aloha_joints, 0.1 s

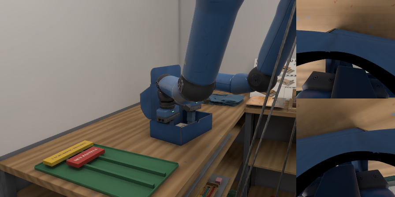R joints 2 13 80 4 -94 -7, 513 -217 17, -1 7 -100, 9 -99 -7, 0. L joints -31 22 67 4 -87 36, 496 -52 16, 0 -7 -100, 9 -99 7, 0. Torso joints 782. Base. Camera -187 681 394, 72 -65 -21, -68 -74 -3
[-0.543, 0.382, 1.167, 0.065, -1.513, 0.635, 0.00, 0.040, 0.221, 1.404, 0.071, -1.634, -0.125, 0.00, 0.782, 0.000, 0.000, 0.000]

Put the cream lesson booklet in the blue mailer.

[-0.539, 0.376, 1.182, 0.075, -1.512, 0.628, 0.00, 0.044, 0.222, 1.404, 0.083, -1.638, -0.130, 0.00, 0.781, 0.000, 0.000, 0.000]
